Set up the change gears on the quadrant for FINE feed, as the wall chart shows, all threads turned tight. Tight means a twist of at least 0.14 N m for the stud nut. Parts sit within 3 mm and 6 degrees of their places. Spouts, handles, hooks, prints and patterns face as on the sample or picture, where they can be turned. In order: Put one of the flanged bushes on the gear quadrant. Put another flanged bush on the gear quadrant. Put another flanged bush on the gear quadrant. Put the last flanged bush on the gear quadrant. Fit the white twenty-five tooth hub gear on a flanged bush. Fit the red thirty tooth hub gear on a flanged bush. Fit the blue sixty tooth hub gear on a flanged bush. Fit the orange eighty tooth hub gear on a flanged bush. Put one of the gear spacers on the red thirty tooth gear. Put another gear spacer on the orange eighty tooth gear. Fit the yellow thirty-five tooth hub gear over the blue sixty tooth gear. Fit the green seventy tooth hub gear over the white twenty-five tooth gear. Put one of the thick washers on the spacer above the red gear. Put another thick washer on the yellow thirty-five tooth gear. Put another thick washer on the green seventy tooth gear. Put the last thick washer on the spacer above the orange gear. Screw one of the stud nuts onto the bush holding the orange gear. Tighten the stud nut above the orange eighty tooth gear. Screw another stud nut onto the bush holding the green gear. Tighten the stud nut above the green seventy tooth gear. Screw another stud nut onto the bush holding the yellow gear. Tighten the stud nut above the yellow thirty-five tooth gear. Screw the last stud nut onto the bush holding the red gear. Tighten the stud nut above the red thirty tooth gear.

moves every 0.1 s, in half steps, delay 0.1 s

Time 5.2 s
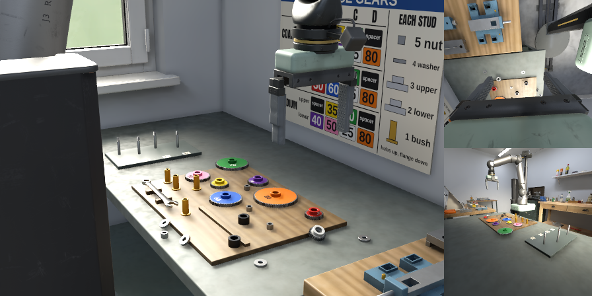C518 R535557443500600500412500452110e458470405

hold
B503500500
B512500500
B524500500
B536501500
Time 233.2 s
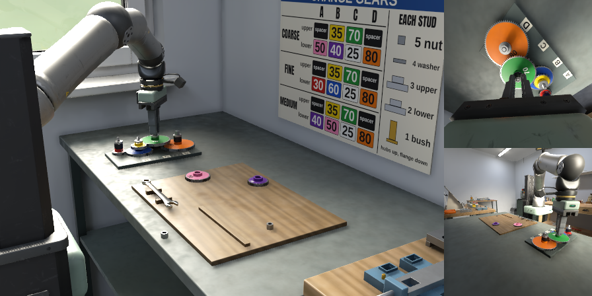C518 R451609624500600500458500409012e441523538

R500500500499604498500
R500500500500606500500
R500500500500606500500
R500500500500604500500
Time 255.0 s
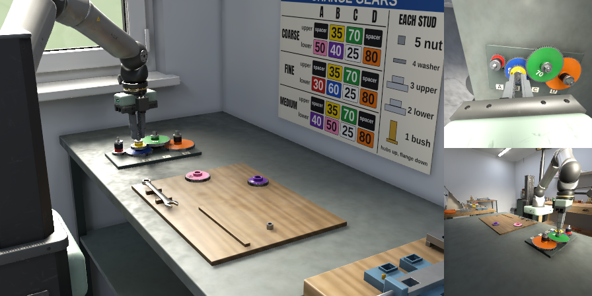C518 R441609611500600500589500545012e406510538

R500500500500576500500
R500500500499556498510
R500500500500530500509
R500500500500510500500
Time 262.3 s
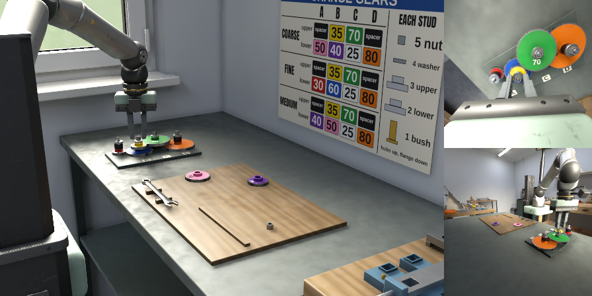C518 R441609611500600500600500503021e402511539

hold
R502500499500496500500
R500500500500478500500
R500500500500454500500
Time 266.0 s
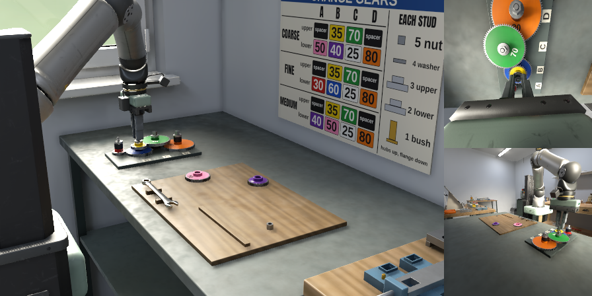C518 R441609611500600500552500415012e444512529

hold
R500500500500504500500
R500500500500524500500
R500500500500546500500
R500500500500572500500
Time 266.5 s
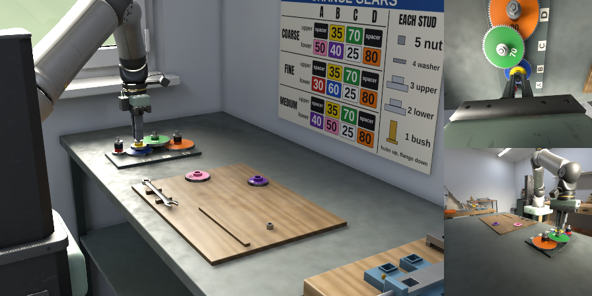C518 R441609611500600500541500409012e443511529

R500500500500594500500
R500500500500604500500
R500500500500606500500
R500500500500604500500e476492506
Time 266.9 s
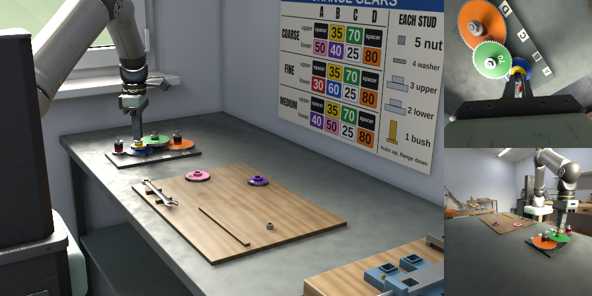C518 R441609611500600501471501404012e436509531

R500500500500604500500
R500500500500604500500
R500500500498604501500
R500500500498606501500
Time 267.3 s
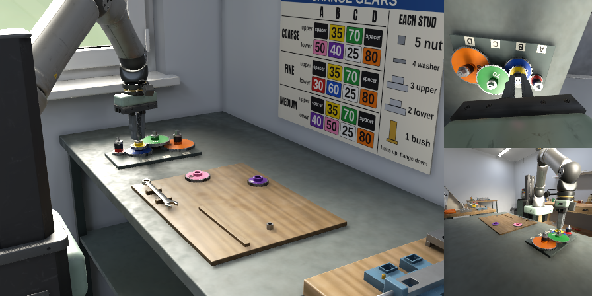C518 R441609611500600500411500454012e430508532

R500500500499606498500
R500500500499604498500
R500500500500604500500
R500500500500604500500
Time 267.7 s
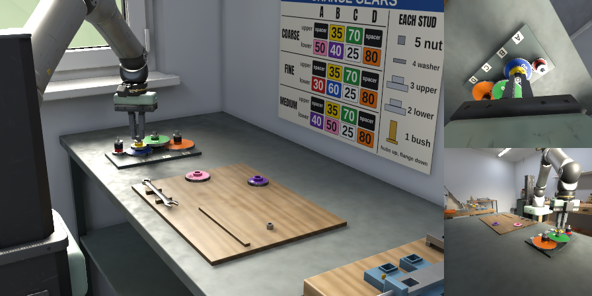C518 R441609611500600500405500533012e423507534

R500500500500604500500
R500500500499604498500
R500500500499604498500e476502506
R500500500500606500500
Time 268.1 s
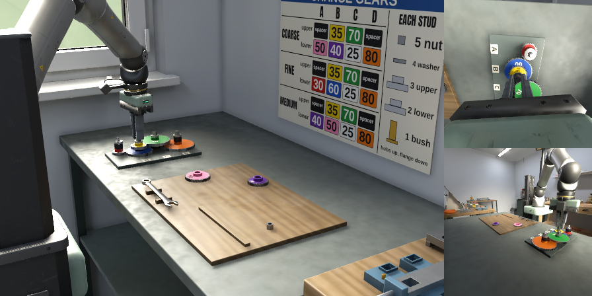C518 R441609611500600500458500591012e417507535

R500500500500604500500
R500500500500604500500
R500500500500604500500
R500500500500604500500
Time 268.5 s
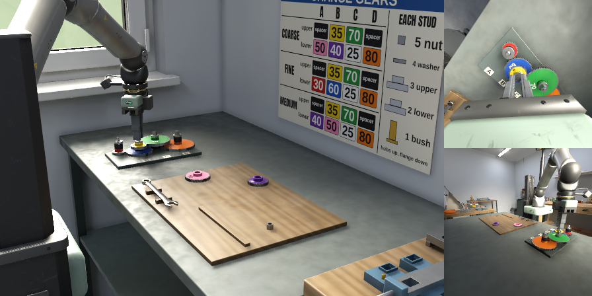C518 R441609611500600500537500593012e411508537

R500500500499604498500
R500500500499606498500
R500500500500602500500
R500500500500582500500
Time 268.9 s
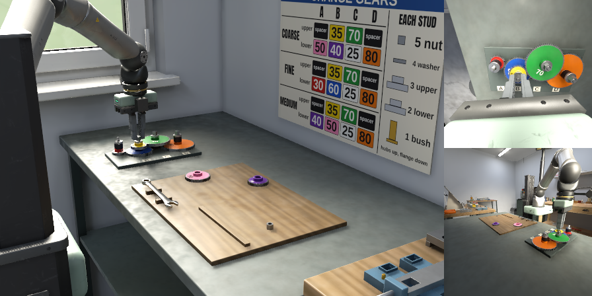C518 R441609611500600500592500538012e404511539

R500500500500558500510
R500500500500530500509
hold
hold
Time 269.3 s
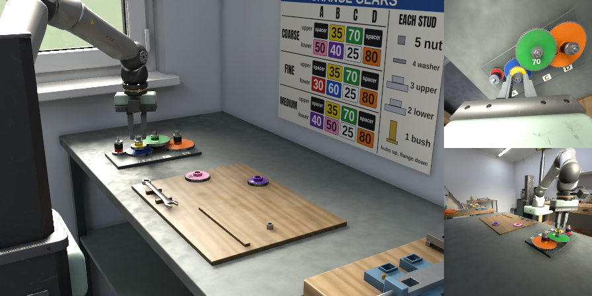C518 R441609611500600500600500502021e402512539

R500500500500496500500
R500500500500478500500
R500500500500454500500
R500500500500428500500
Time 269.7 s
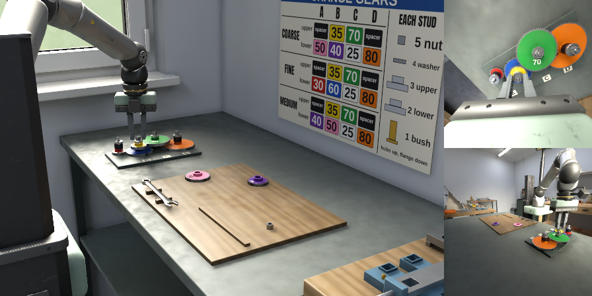C518 R441609611500600500599500515021e403511539

R502500499500406500500
R502500499500396500500
R500500500500396500500
R498500501500396500500
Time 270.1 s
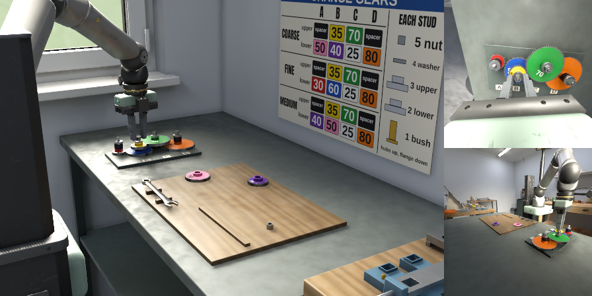C518 R441609611500600500565500576021e409509537

R500500500500396500500
R500500500500396500500
R500500500500394500500
R500500500500394500500e537496491
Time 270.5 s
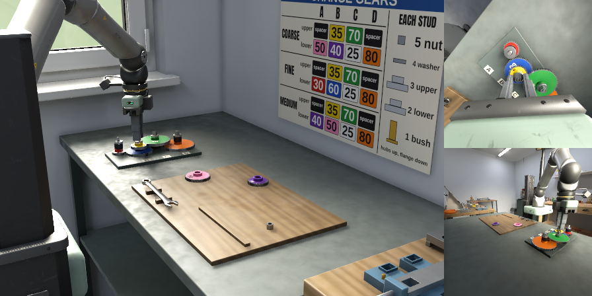C518 R441609611500600500490500600021e415508536

R500500500498396501500
R502498499498396501500
R500500500501396502500
R500500500501396502500
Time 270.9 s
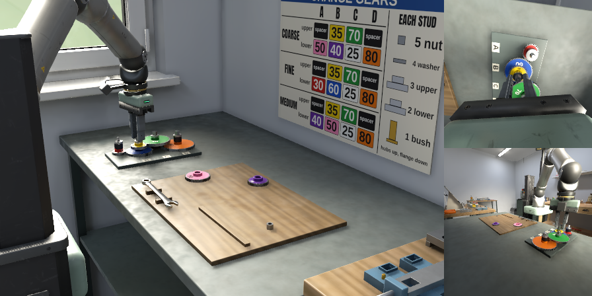C518 R441609611500600500421500562021e423507534

R500500500500396500500
R498500501500396500500
R500500500500396500500
R502500499500394500500
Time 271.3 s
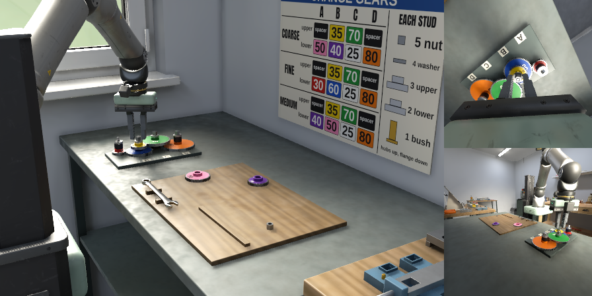C518 R441609611500600500401500487021e429508532

R500500500500394500500
R500500500500396500500
R500502500500396500500
R500502500500396500500e536510493
